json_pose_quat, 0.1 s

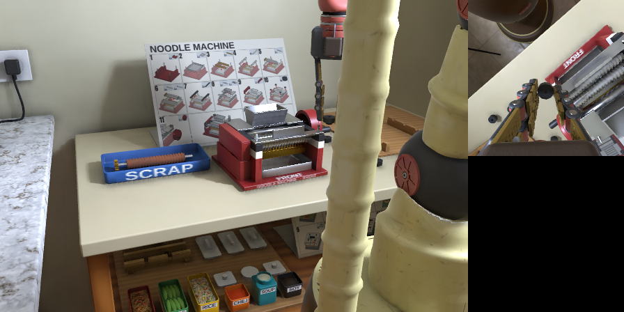R 430 -62 163, -1 -2 -100, 58 81 -2, 26. Camera -359 430 432, 87 -30 -38, -32 -95 0
{"arm": {"position": [0.430, -0.062, 0.163], "rotation": [0.002, -0.304, -0.953, 0.010], "gripper": 0.026}}

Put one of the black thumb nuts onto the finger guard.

{"arm": {"position": [0.438, -0.002, 0.175], "rotation": [0.007, -0.169, -0.986, -0.001], "gripper": 0.021}}
